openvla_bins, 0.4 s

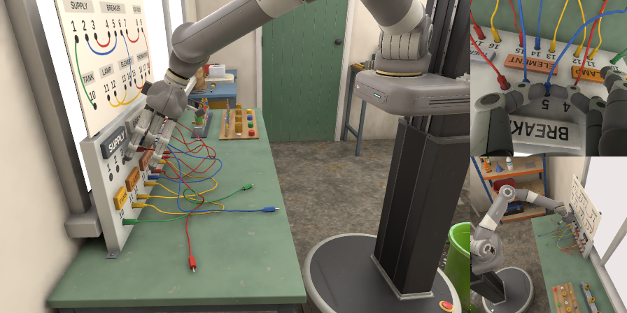R -235 -41 833, -48 79 37, 10 47 -88, 5, tips 0 -17 160, 30 95 176, 0 12 162, -30 94 176. Camera 479, -4 -91 -41

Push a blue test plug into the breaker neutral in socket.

135 129 130 136 121 127 16 128 109 139 128 128 128 128 154 146 128 128 128
